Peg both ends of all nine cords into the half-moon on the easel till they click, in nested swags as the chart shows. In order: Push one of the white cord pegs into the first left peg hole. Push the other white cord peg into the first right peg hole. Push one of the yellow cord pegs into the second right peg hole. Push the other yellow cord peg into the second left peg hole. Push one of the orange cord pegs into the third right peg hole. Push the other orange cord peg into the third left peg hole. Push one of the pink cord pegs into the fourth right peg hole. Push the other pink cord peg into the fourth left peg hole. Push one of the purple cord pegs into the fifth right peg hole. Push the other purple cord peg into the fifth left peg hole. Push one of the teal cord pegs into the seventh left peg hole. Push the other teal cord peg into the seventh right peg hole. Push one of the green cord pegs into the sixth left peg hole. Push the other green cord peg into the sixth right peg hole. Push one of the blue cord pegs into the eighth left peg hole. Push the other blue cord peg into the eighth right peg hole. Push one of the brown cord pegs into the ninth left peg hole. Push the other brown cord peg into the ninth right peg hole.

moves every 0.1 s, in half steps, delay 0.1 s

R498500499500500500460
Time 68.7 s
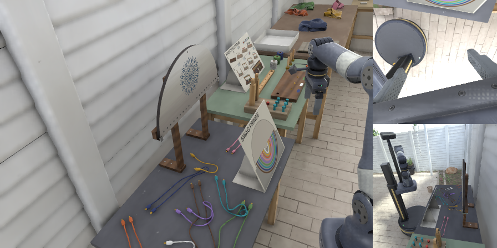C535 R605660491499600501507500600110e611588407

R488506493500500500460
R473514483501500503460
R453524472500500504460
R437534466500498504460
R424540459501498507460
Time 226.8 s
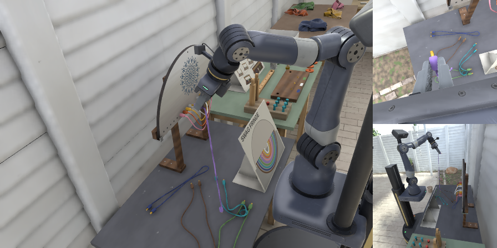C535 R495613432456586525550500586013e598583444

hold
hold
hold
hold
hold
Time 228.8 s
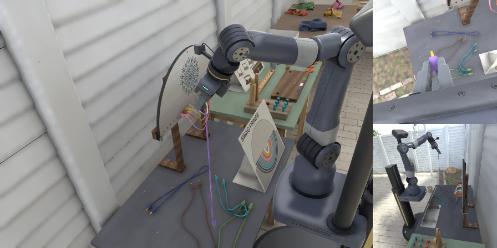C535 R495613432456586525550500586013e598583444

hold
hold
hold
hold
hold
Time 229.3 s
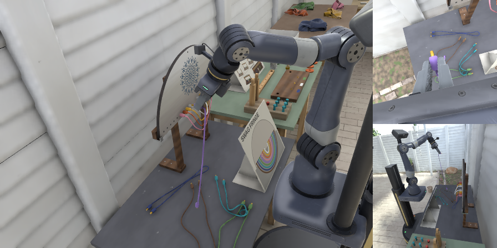C535 R495613432456586525550500586013e598583444

hold
hold
hold
hold
hold
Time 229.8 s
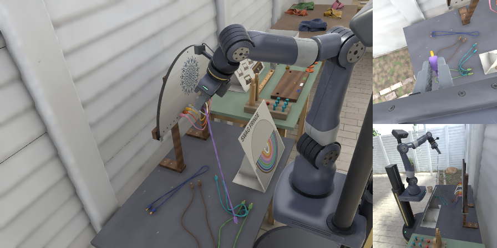C535 R495613432456586525550500586013e598583444

hold
hold
hold
hold
hold
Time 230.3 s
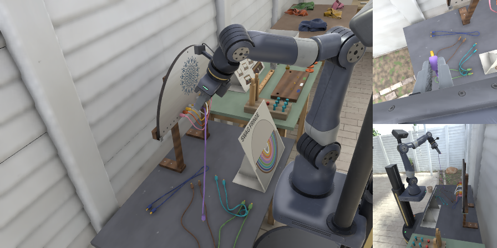C535 R495613432456586525550500586013e598583444

hold
hold
hold
hold
hold
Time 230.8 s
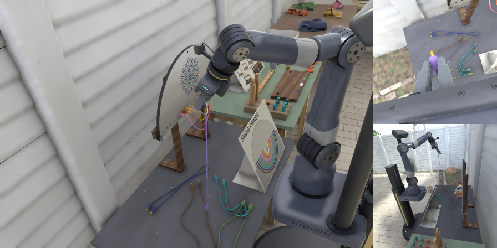C535 R495613432456586525550500586013e598583444

hold
hold
hold
hold
hold
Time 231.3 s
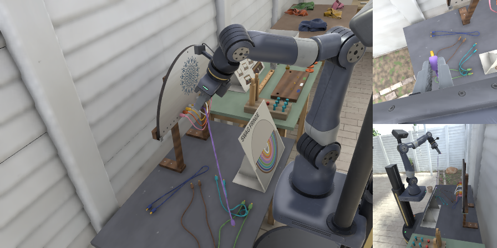C535 R495613432456586525550500586013e598583444

hold
hold
hold
hold
hold
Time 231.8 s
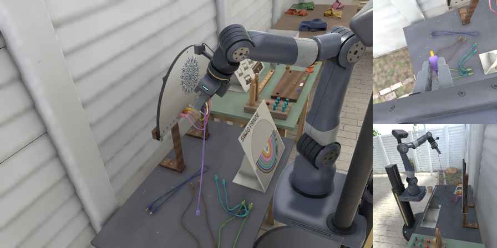C535 R495613432456586525550500586013e598583444

hold
hold
hold
hold
hold
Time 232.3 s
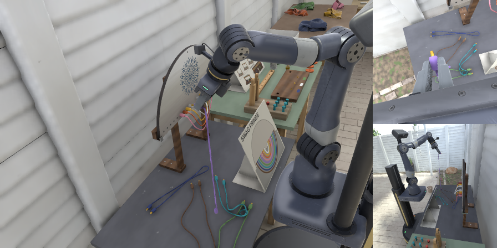C535 R495613432456586525550500586013e598583444

hold
hold
hold
hold
hold
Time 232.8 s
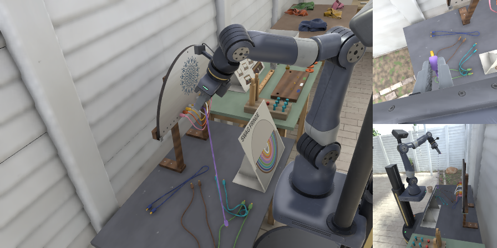C535 R495613432456586525550500586013e598583444

hold
hold
hold
hold
hold
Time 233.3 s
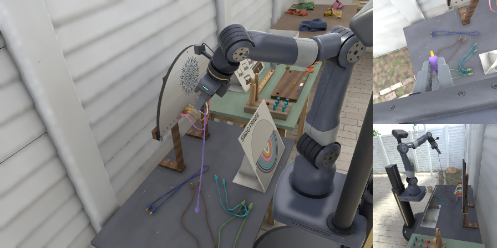C535 R495613432456586525550500586013e598583444

hold
hold
hold
hold
hold
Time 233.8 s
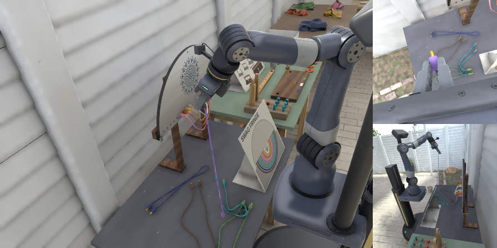C535 R495613432456586525550500586013e598583444

hold
hold
hold
hold
hold
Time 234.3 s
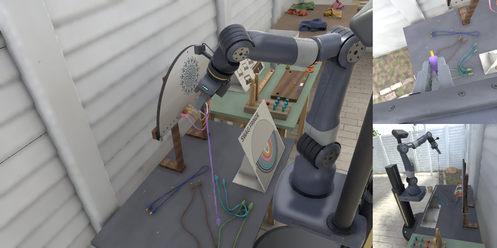C535 R495613432456586525550500586013e598583444

hold
hold
R498504522
R494510546
R491514569
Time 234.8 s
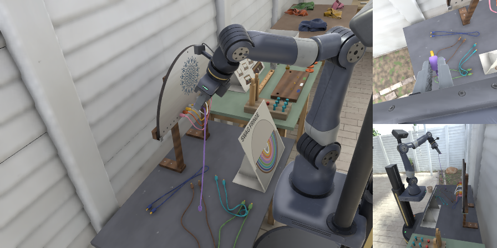C535 R495613433456586525550500586013e598583444

R488518584501500502500
R483520601506500511500
R481522607512500518500
R484520611513498523500
R488520610513500523500
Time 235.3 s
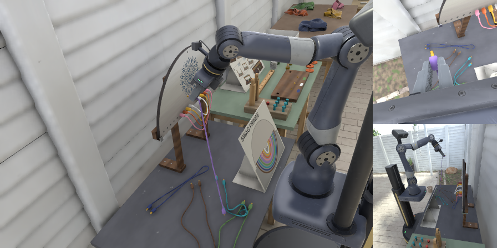C535 R491619457450582528550500587013e603583443

R494520610512500521500
R501520610512500518500
R508520609508500514500
R515522608505500509500
R524524606500500500500
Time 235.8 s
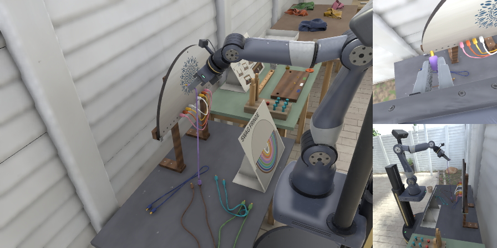C535 R490624487437569536549500587013e607584440

R530524604498500494500
R534524603496500488500
R537526604491502482500
R537526604488502479500
R537528601488500476500
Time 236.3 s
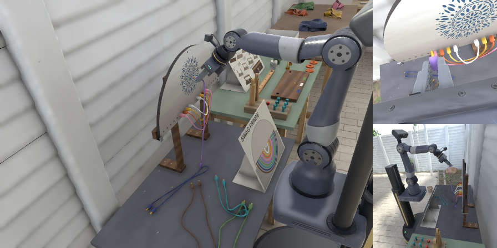C535 R498631516442574533549500587013e597583442

R537528601490500478500
R537526601491500482500
R537526601494500489500
R535528601
R534534596
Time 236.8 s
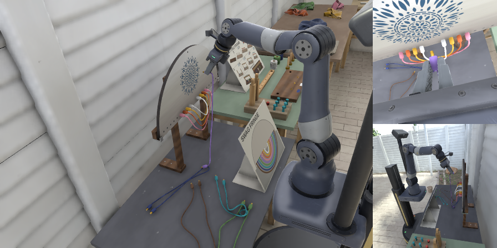C535 R509639544455586524549500587013e584585460

R536544589
R536566571
R534586552
R526596538
R518598532
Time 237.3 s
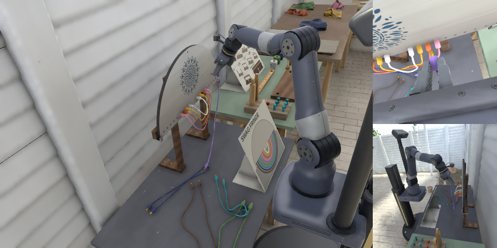C535 R518655566456586525549500587013e580590476

R501588533
R484572534
R474544526
R475520517
R482506509
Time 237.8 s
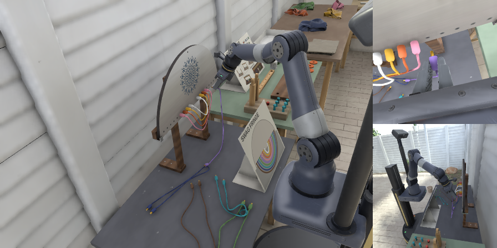C535 R517676575456586525549500587013e576597487

R488502504
R496500501
hold
hold
hold
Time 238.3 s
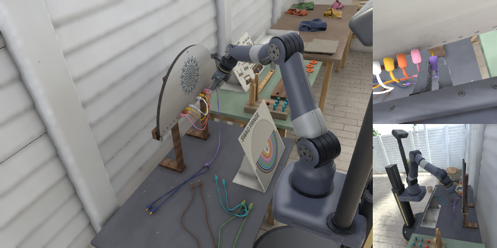C535 R514678577456586525549500587013e574599489

hold
R502498496
hold
hold
R502498499
